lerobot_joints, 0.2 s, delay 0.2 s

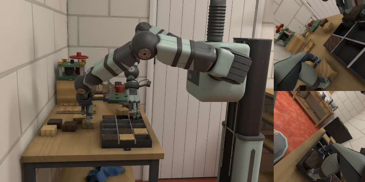R joints 122 39 39 129 16 -8 -97, 355 -81 40, 0 0 -100, 1 100 0, 47, tips 13 7 105, 20 67 106, 5 67 105, -8 36 47. L joints 107 2 34 66 -5 -38 -79, 556 -39 27, 0 0 -100, -1 100 0, 47, tips 13 -8 104, 20 -68 105, 6 -68 105, -8 -34 49. Torso joints 716. Base. Camera 489 1058 404, -12 -97 -22, -99 11 3
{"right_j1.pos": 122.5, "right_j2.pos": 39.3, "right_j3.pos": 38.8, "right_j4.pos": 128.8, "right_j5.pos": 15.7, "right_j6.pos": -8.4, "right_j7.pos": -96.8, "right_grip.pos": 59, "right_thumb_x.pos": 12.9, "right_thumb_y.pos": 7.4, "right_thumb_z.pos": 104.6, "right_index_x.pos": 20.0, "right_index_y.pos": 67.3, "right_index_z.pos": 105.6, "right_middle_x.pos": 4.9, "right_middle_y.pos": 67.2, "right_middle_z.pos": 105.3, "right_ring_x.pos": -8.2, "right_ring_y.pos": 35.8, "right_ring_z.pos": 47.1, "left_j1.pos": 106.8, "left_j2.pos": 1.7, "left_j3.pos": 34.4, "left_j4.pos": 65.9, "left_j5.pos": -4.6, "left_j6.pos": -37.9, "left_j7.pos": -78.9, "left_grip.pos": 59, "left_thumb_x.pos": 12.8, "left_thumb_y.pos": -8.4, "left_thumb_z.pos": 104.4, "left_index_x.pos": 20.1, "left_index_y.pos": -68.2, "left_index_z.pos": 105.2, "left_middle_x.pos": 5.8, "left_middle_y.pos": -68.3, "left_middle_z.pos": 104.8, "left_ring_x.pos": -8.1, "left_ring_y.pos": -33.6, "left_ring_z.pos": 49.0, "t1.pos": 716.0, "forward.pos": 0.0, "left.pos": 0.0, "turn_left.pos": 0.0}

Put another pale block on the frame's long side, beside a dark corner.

{"right_j1.pos": 122.4, "right_j2.pos": 39.2, "right_j3.pos": 38.7, "right_j4.pos": 128.8, "right_j5.pos": 15.8, "right_j6.pos": -8.4, "right_j7.pos": -96.8, "right_grip.pos": 60, "right_thumb_x.pos": 12.9, "right_thumb_y.pos": 6.4, "right_thumb_z.pos": 104.6, "right_index_x.pos": 20.0, "right_index_y.pos": 68.4, "right_index_z.pos": 105.7, "right_middle_x.pos": 4.9, "right_middle_y.pos": 68.2, "right_middle_z.pos": 105.2, "right_ring_x.pos": -8.2, "right_ring_y.pos": 35.1, "right_ring_z.pos": 47.8, "left_j1.pos": 111.9, "left_j2.pos": 2.9, "left_j3.pos": 35.2, "left_j4.pos": 69.9, "left_j5.pos": -4.1, "left_j6.pos": -38.6, "left_j7.pos": -77.1, "left_grip.pos": 40, "left_thumb_x.pos": 13.5, "left_thumb_y.pos": -22.7, "left_thumb_z.pos": 103.2, "left_index_x.pos": 19.5, "left_index_y.pos": -60.9, "left_index_z.pos": 104.5, "left_middle_x.pos": 5.5, "left_middle_y.pos": -61.1, "left_middle_z.pos": 103.2, "left_ring_x.pos": -8.1, "left_ring_y.pos": -34.6, "left_ring_z.pos": 48.0, "t1.pos": 716.0, "forward.pos": 0.0, "left.pos": 0.1, "turn_left.pos": 0.0}
